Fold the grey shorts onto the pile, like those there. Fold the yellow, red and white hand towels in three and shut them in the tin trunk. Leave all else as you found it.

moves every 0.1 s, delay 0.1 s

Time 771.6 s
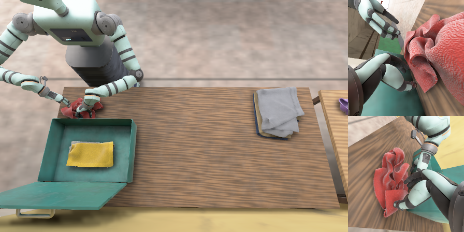C570 R329761364496599487595500468053t512507604i518572605m503572605e241718404 L361773345500593463599506514038t513486604i518436605m503436605e438751408

L501504501
L500504500
L500504500
L500504501
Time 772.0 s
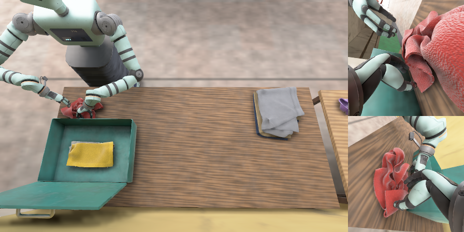C570 R329761364496599487595500468053t512507604i518572605m503572605e241718404 L361775345500593462599506514038t513486604i518436605m503436605e438752409

L500504501
L500504501e496505503
L500503501
L500502501
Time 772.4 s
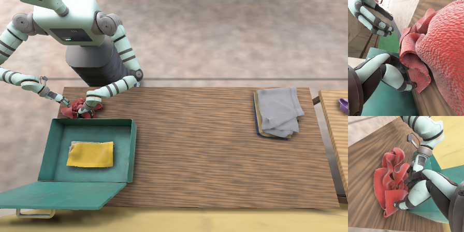C570 R329761364496599487595500468053t512507604i518572605m503572605e241717404 L361777345500593462599506514038t513486604i518436605m503436605e437754410

hold
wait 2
L500499500
hold
L501499501
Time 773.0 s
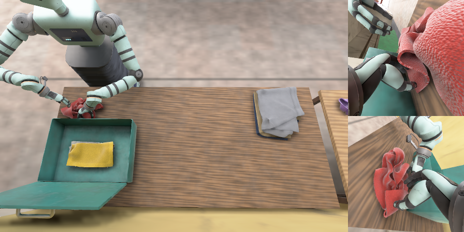C570 R329761364496599487595500468053t512507604i518572605m503572605e241718404 L361778345500593462599506514038t513486604i518436605m503436605e437754410

L501500501
hold
hold
L500499500
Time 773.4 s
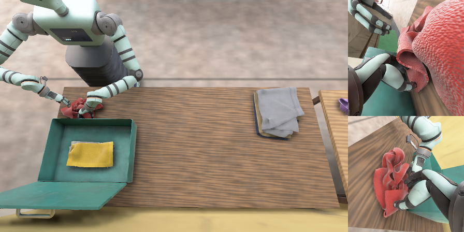C570 R329761364496599487595500468053t512507604i518572605m503572605e241717404 L361778345500593462599506514038t513486604i518436605m503436605e437754410

L500500500
hold
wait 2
L500499501
L500500500
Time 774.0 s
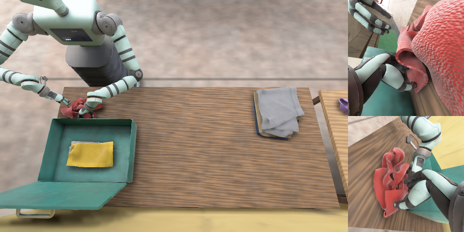C570 R329761364496599487595500468053t512507604i518572605m503572605e241717404 L361779345500593462599506514038t513486604i518436605m503436605e437754410

hold
L500500500
Lt500499500
hold
L501501500
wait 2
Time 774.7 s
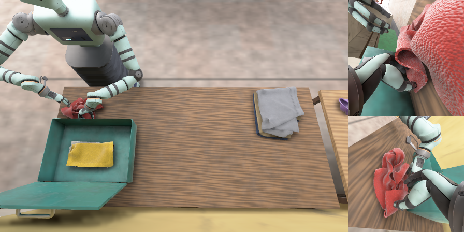C570 R329761364496599487595500468053t512507604i518572605m503572605e241718404 L361779344500593462599506514037t512485604i518436605m503436605e436754410

Lt500497500i500503500m500503500
L499501500t500495500i500505500m500505500
Lm500505500
L499501500t501496500i500504500m500505500
L499501500t501496500i500505500m500505500
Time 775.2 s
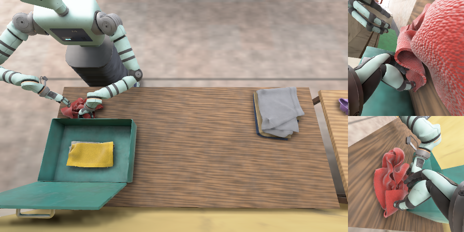C570 R329761364496599487595500468053t512507604i518572605m503572605e241718404 L360779344500593462599506514030t511482604i518439605m503440605e436754410

L499501500m500505500
L499501500t501496500i500505500m500505500
L499501500t501496500i500505500m500505500
L499501500t501496500i500505500m500505500
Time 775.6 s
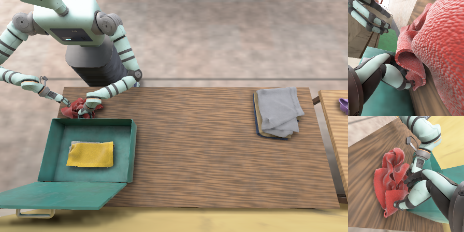C570 R329761364496599487595500468053t512507604i518572605m503572605e241718404 L359779344500593462599506514023t511479604i518442605m503446605e435754409

L499501500t501495500i500505500m500505500
L499502500t501495500i500506500m500505500
L499502500t501495500i500506500m500506500
L499502500t501494500i500506500m500506500
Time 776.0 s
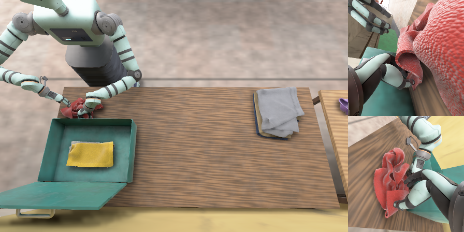C570 R329761364496599487595500468053t512507604i518572605m503572605e241718404 L359779344500593462599506514014t511476605i517447606m503452606e435754409

L499502500t501494500i500507500m500506500
L499502500t501494500m500506500
Lt501493499i500501499m500507499
Lt501495499i500502499m500504499
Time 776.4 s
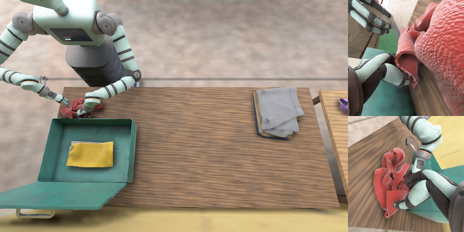C570 R329761364496599487595500468053t512507604i518572605m503572605e241718404 L358779344500593462599506514007t512473605i517452606m503457607e434754409

Lt502482494i500513495m501507496
Lt504470487i499522491m501510493
L501502501t506463480i498527487m502513491
Lt505465481
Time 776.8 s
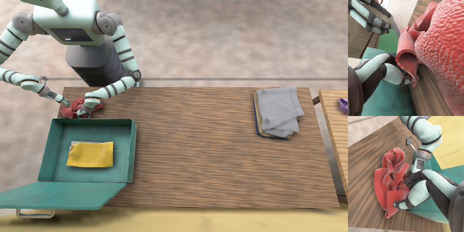C570 R329761364496599487595500468053t512507604i518572605m503572605e241718404 L358779344500593462599506514002t512470605i518454605m504458606e434754409

Lm499513492
hold
Lm501505498
hold
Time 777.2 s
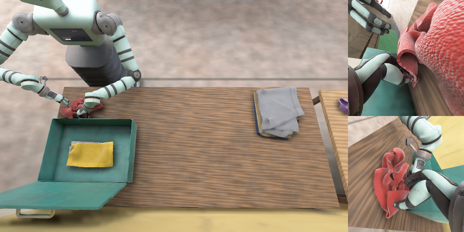C570 R329761364496599487595500468053t512507604i518572605m503572605e241718404 L358779344500593462599506514000t513469604i518455606m504467601e434754409

L501498501500500500500t505466481i498525487
L501496501
L502494502
L503490503
L504488504t505465481i497526487
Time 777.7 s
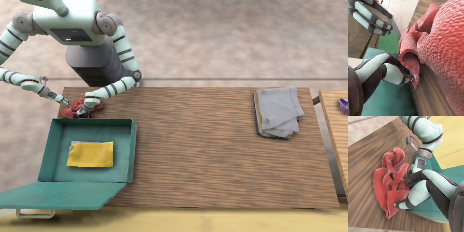C570 R329761363496599487595500468053t512507604i518572605m503572605e241717404 L358777344500593462599506514000t513469604i518455606m504468601e435753408

L506491504
L508495504m501504497
L509497505501500500500t505465480i496527486m501505497
L512497505
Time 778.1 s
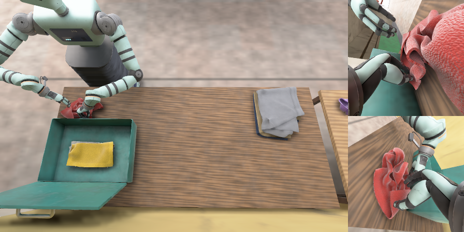C570 R329761364496599487595500468053t512507604i518572605m503572605e241717404 L361775345499593462599506514000t513468605i519454607m504468601e438752409

L514497505
L515498506
L515498505
L515498505
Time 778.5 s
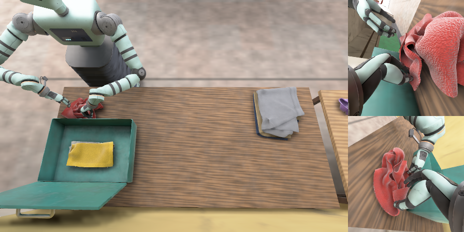C570 R329761364496599487595500468053t512507604i518572605m503572605e241717404 L367774347500593463599506514000t513468605i519454607m504468601e444751412

L514499505
L514499505500500499500
L513498505501501499500
L513498504
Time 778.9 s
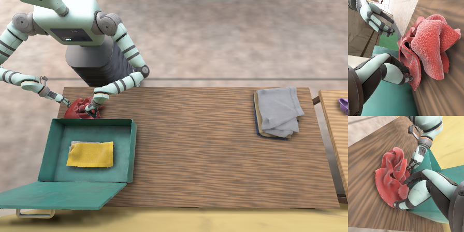C570 R329761364496599487595500468053t512507604i518572605m503572605e241717404 L373774349500593463599505514000t513468605i519454607m504468601e449750415

L513499504501501500500
L513499505501501499500
L513499505501501499500e506500506
L513499504
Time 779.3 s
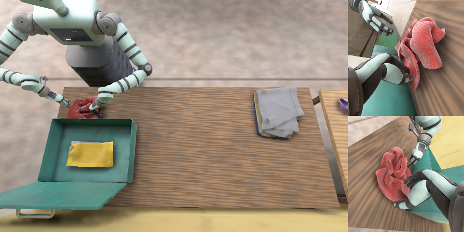C570 R329761364496599487595500468053t512507604i518572605m503572605e241717404 L379774351500593464599504512000t513468605i519454607m504469601e453749418

L512499504501501500500
L511500503
L509500503
L506499502501500499500
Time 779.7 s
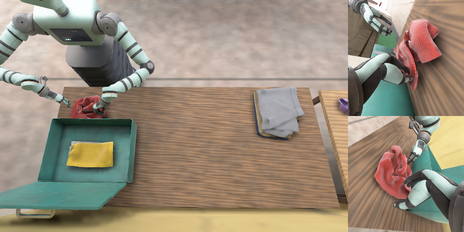C570 R329761364496599487595500468053t512507604i518572605m503572605e241717404 L384774352500594465599505511000t513468605i519454607m504469601e455749420

hold
L501499501
hold
hold
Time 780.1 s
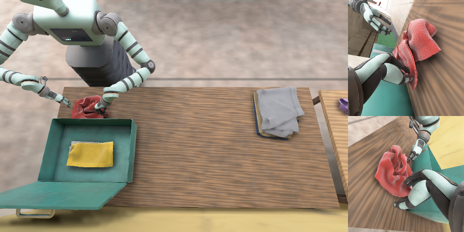C570 R329761363496599487595500468053t512507604i518572605m503572605e241718404 L386775352500594466599504511000t513468605i519454607m504469601e456748420

hold
hold
hold
R500498501499499500500t500504500i500496500m500497500 L501498504
R501498500499498500500t500506500i500495500m500495500 L502497508500500501500
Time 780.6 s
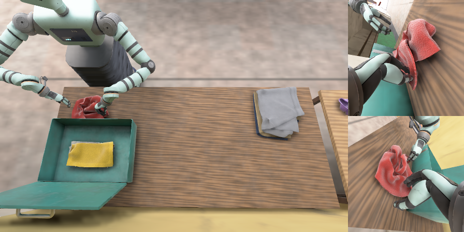C570 R329761363496599486595500469052t512507604i518572605m503572605e241718404 L386775352500594466599504511000t513468605i519454607m504469601e457748421

R502497500499497500500i500495500m500495500 L504497511501499501500
R502497500499497500500t500505500i500495500m500495500 L505497512
R502497500498497500500t500504500i500497500m500499500 L506497513501499500500
R502497499498497500500t501515498i500490499m500495499 L506497513501498501500
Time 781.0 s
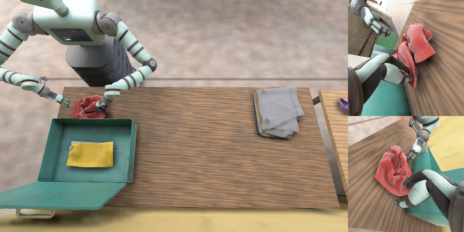C570 R330761363496599485596499473040t512513604i518565605m503566605e242718404 L388774357500594467599504512000t513468605i519454607m504469601e460747424

R501497499498496500500t500501500i500499500m500499500 L506497512501498501500
R501498500498496500500t501511498i500492499m500494499 L506498512
R502498500499497500500t500494501i500504501m500500501 L506499512501499501500
R502497500499497500500 L507499511502498501500
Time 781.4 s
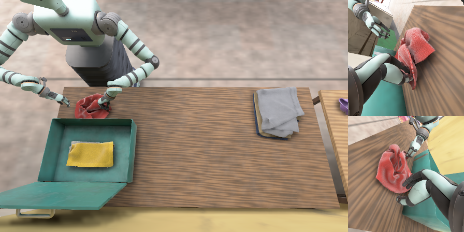C570 R330760362497598482598499478027t513521603i518559605m504562605e242718403 L390774362499595468599506515000t513468605i519454607m504469601e464746429

R501497499498497500500 L508499511502498500500
R501497499498497500500i500502500m500501500 L508498511501498500500
R502497500498497500500 L508498511501498501500
R502497500498496500500 L508498511501498501500
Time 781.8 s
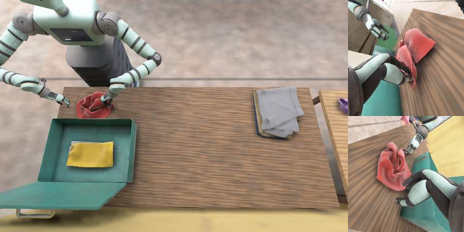C570 R331760361498598480598498483036t513515605i518564606m503564606e243718403 L394774367500596471598506518000t513468605i519454607m504469601e467745434

R502497500498496500500 L509499511502498500500
R502497500499497500500 L509499510502498500500
R501498499499497500500 L508499509501498500500
R501498499498497500500 L508499509501498500500e504500511
